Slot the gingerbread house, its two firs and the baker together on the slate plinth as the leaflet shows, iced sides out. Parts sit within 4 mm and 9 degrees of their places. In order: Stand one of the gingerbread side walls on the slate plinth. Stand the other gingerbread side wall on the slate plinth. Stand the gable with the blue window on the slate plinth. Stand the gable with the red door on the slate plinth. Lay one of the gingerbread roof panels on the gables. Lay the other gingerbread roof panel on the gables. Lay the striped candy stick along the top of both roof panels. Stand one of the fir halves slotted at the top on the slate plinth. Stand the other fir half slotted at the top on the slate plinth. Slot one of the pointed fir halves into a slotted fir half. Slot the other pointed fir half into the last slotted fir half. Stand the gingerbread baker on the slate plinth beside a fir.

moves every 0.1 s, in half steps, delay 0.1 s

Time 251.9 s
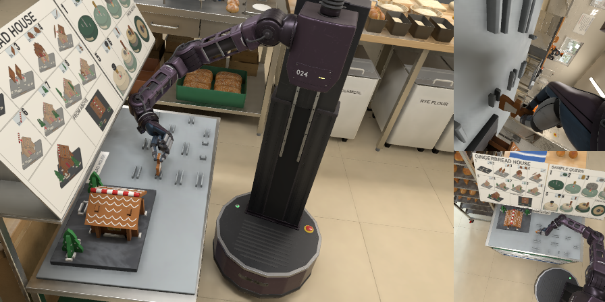C539 R468690471495537407600500495000t513531604i513547606m506538553r492535548l482534543e483648561

R479486510495536512500r500501499
R476484514495540513500
R478484514495540513500
R478484514495542513500
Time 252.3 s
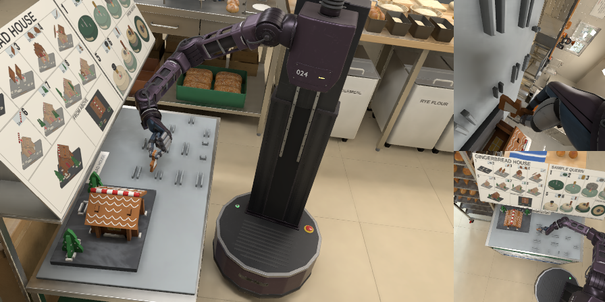C539 R463688473472534410596507472000t513531604i513547606m506538553r492536547l482535543e486646572

R478484516495542513500
R480482518495542513500
R482482522495540513500
R483482524495540513500
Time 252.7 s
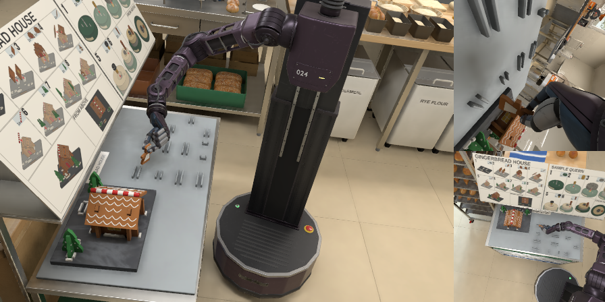C539 R458685477445527421584513447000t513531604i513547606m506538553r492536547l482535543e490645580

R485480527495540513500
R485478529495542513500
R486476533495542513500
R486474535497542514500
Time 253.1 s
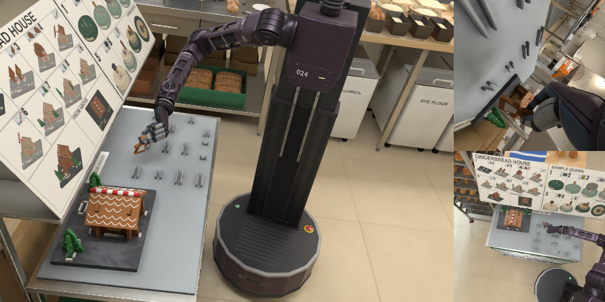C539 R455681482427520435568517429000t513531604i513547606m506538553r492536547l482535543e492644585

R488472537497542514500
R488470539497542514500
R488470541497542514500
R489468543497542512500e511498513
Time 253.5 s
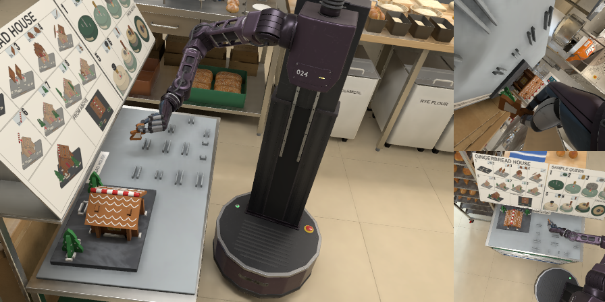C539 R451675491409511461541521411000t513531604i513547606m506538553r492536547l482535543e494641590

R489468547497542514500e515502514
R491466549497542514500
R491466549497542514500t503511496l500501500
R491464549497542514500
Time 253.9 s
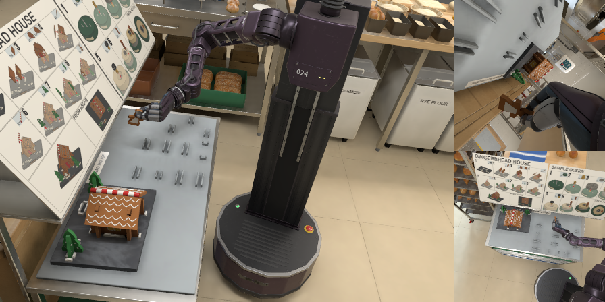C539 R449669500401503484517521404000t513531604i513547606m506538553r492536547l482535543e496641592

R491464549497542514500
R490462551496542516500
R492462551498542516500
R492462553498542516500e531540495
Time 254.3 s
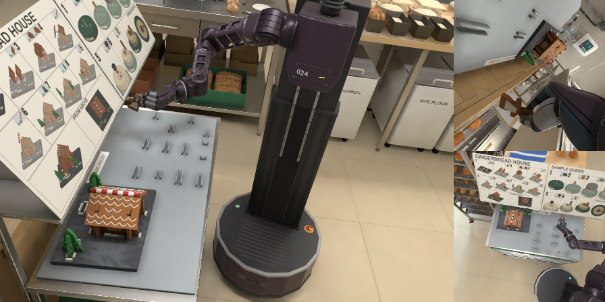C539 R446661512401493514485518403000t514531604i513547606m506538553r492536547l482535543e502647593

R494470542497532512500e531542493
R498484522497518506500e523530494
R502496504500506502500
hold
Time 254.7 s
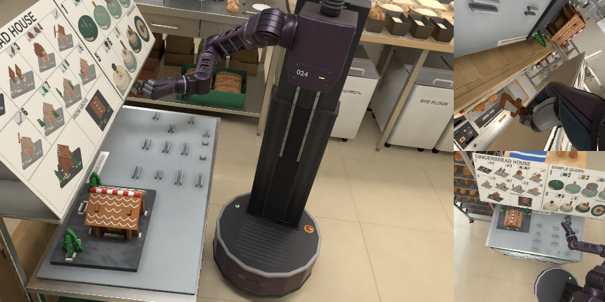C539 R445656520406488532467516407000t514531604i513547606m506538553r492536547l482535543e506652592

R500500498
hold
B502501499
Rt500511496 B506504498
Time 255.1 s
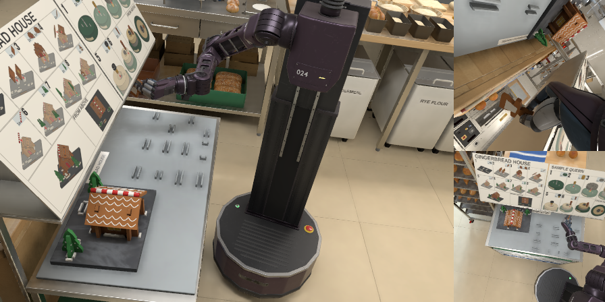C539 R445656520406488532466516407000t514531604i513547606m506538553r492536547l482535543e506653592

B511508496
B516511494
B521514491
B525517489
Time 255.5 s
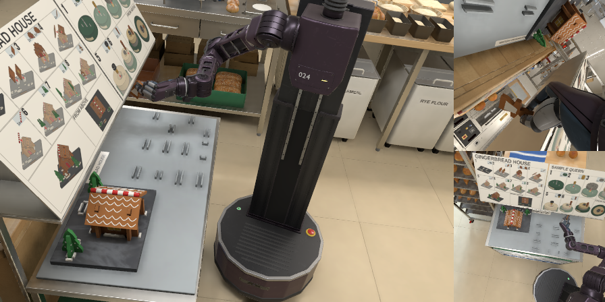C539 R447656515407487534465516408000t513531604i513547606m506538553r492536547l482535543e509653586

B530520487
B533523486
B538526485
B541528483
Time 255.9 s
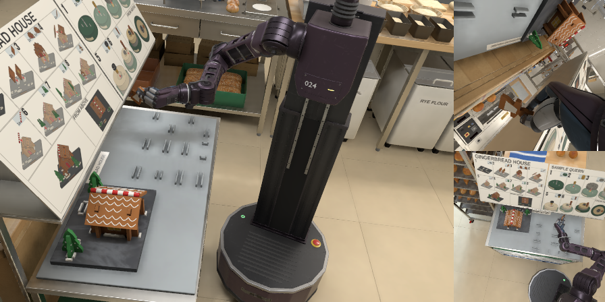C539 R450656507408488537462516409000t513531604i513547606m506538553r492536547l482535543e513653577

B545530481
B548533480
B552535479
B555537478
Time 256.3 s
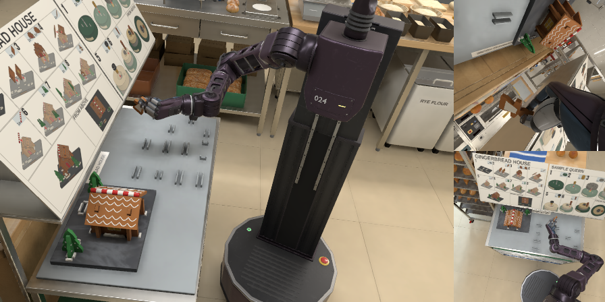C539 R454656490410488543456516412000t513531604i513547606m506538553r492536547l482535543e523653555

B556538477
B558539476
B561540474
B562541474
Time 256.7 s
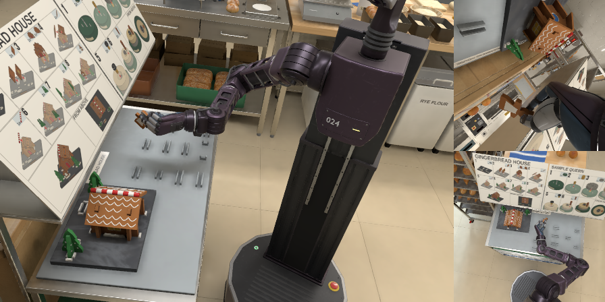C539 R458656474413488548451516415000t513531604i513547606m506538553r492536547l482535543e530652537

B563542474
B565543473
B565543473
B565543473
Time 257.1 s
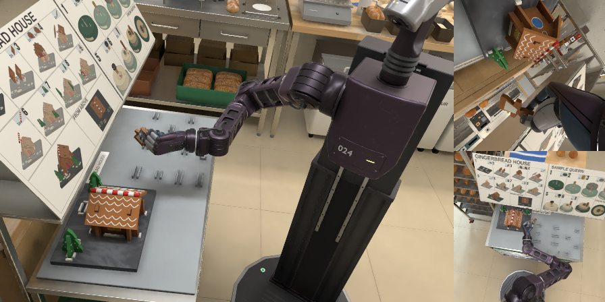C539 R461656454417488555444516419000t513531604i513547606m506538553r492536547l482535543e537652512

Rt502511497 B564543474
B563542474
B562541474
B560540475
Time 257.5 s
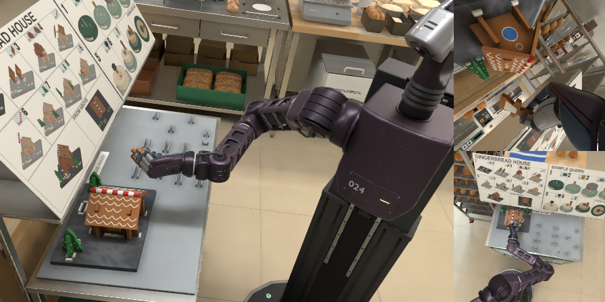C539 R462656430422488562437516424000t513531605i513547606m506538553r492536547l482535543e544652478

B558539476
B557539477
B556537477
B552535479
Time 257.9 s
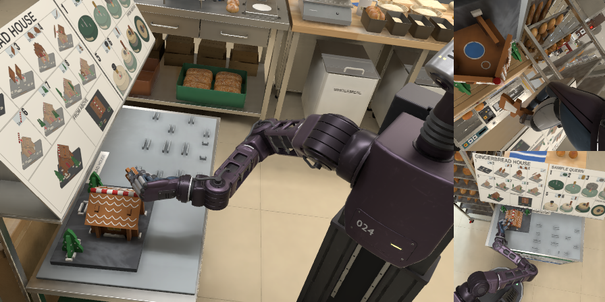C539 R462656411427487567432516428000t513531605i513547606m506538553r492536547l482535543e546652454

B549533479
B545531481
B541528483
B538525484
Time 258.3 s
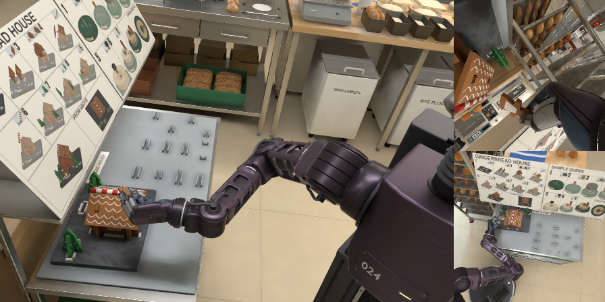C539 R460656398430487570429516432000t513531605i513547606m506538553r492536547l482535543e547652438

B534523486
B530520488
B525518489
B521515491
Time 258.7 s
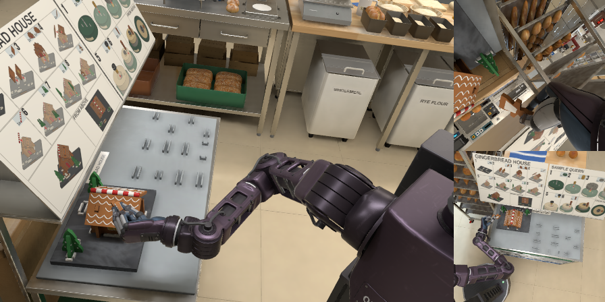C539 R459656386433488573426516435000t513531605i513547606m506538553r492536547l482535543e547652420

B516511493
B512508495
B507504497
hold
